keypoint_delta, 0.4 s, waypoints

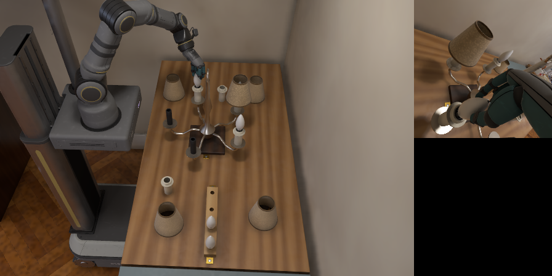R -31 932 1135, 1 100 0, 62 0 -79, 13, tips 7 20 105, 17 53 105, 6 38 58. Base. Camera 1165, 0 76 65, 100 -1 0

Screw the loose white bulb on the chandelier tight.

R500500500503500497497500504t507498500i495503500m500500499 B500500500
